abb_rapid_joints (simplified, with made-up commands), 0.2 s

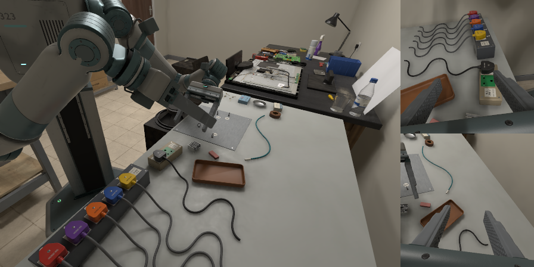R joints 59 -12 -40 85 -125 83 -27, 617 295 289, 12 77 -63, 98 -1 18, 66. L joints -16 38 37 125 -84 85 -45, 425 379 139, 47 -70 -54, -82 -57 2, 101. Torso joints 719. Camera 963 67 526, -69 46 -57, 51 85 6
T_ROB_R: MoveAbsJ [59.5,-12.1,-40.4,84.9,-125.1,83.4,-27.1], v10, fine, tool0;
T_ROB_R: g_MoveTo 65.9;
T_ROB_L: MoveAbsJ [-15.9,38.5,36.5,124.6,-84.2,85.0,-44.6], v10, fine, tool0;
T_ROB_L: g_MoveTo 101.5;
Set_torso [718.7];

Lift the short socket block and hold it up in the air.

T_ROB_R: MoveAbsJ [54.8,-11.9,-44.2,92.0,-129.1,81.1,-17.6], v200, fine, tool0;
T_ROB_L: MoveAbsJ [-16.5,35.5,30.4,125.5,-85.1,85.6,-51.7], v300, fine, tool0;
T_ROB_L: g_MoveTo 98.4;
